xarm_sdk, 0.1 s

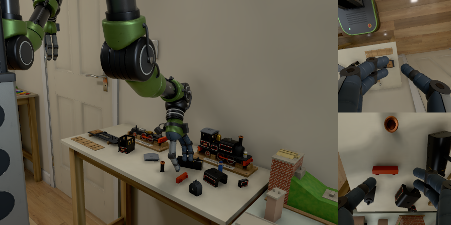R 420 -175 59, 10 -24 -97, 97 23 5, 63, tips 0 -41 146, 12 39 147, -12 40 147. L 293 440 374, 0 0 -100, 24 97 0, 20, tips 0 19 146, 12 -18 147, -12 -18 147. Base. Camera -269 -682 452, 74 62 -25, 65 -76 4
right.set_servo_cartesian([419.8, -175.2, 58.8, 177.1, 14.7, 102.4])
right.set_gripper_position(425)
right.move_thumb(0.0, -40.6, 145.6)
right.move_index(11.5, 39.1, 146.5)
right.move_middle(-11.5, 39.9, 147.0)
left.set_servo_cartesian([293.5, 439.8, 374.2, -179.7, 0.0, 166.2])
left.set_gripper_position(135)
left.move_thumb(0.0, 19.2, 145.8)
left.move_index(11.5, -18.0, 146.7)
left.move_middle(-11.5, -17.8, 146.6)
base.move(0.0, 0.0, 0.0)

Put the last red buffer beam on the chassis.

right.set_servo_cartesian([404.2, -191.7, 50.5, 177.5, 15.7, 86.0])
right.move_thumb(0.0, -41.0, 145.6)
right.move_index(11.5, 38.6, 146.6)
right.move_middle(-11.5, 39.6, 146.9)
left.set_servo_cartesian([293.4, 439.8, 374.2, -179.8, 0.0, 166.2])
left.set_gripper_position(139)
left.move_thumb(0.0, 19.5, 145.9)
left.move_index(11.5, -18.0, 147.0)
left.move_middle(-11.5, -18.3, 147.0)
